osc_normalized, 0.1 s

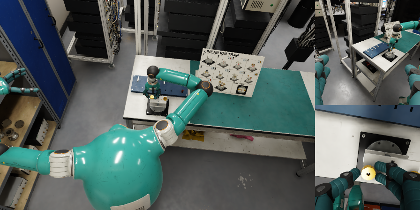R 394 -293 120, 0 -1 -100, -20 -98 0, 24, tips 0 -21 146, 12 20 146, -12 20 147. L 419 318 450, 35 -87 -34, -92 -38 2, 126, tips 0 75 145, 12 -74 147, -12 -74 147. Base. Camera -393 -2 1272, 51 -22 -83, -32 -95 5

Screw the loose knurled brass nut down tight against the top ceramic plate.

[-0.004, -0.001, 0.000, -0.005, 0.004, 0.332, 0.60, 0.000, 0.000, 0.000, 0.000, 0.000, 0.000, 0.000, 0.000, 0.000, 0.000, 0.000, 0.000, 0.000, 0.000, 0.000, -1.00, 0.000, 0.000, 0.000, 0.000, 0.000, 0.000, 0.000, 0.000, 0.000, 0.000, 0.000, 0.000]
